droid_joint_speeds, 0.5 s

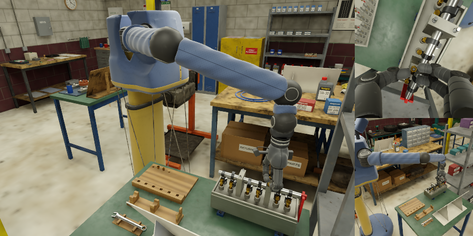R joints 95 31 -118 65 -69 13 5, 949 -352 176, -1 -1 -100, -51 86 0, 13, tips 0 -19 159, 15 17 160, -15 16 160. Torso joints 887. Camera 1124 -1098 763, -59 70 -41, 77 64 -2

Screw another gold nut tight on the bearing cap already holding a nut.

[0.18, -0.07, -0.41, 0.13, 0.30, 0.20, -1.78, 0.91, 0.000, 0.000, 0.000, 0.000, 0.000, 0.000, 0.000, 0.000, 0.000, 0.002]
